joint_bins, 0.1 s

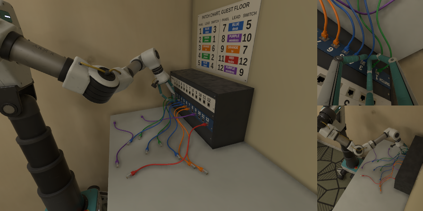R joints 52 0 -67 73 26 -82 -36, 692 120 921, 42 7 -91, -15 99 0, 1, tips 0 -15 198, 3 -2 199, -3 -1 199. Torso joints 481. Base. Camera 395 -685 1262, 22 89 -40, 96 -27 -6

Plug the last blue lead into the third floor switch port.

129 127 128 125 129 129 127 104 128 128 128 128 128 128 128 128 128 128 128 128 128
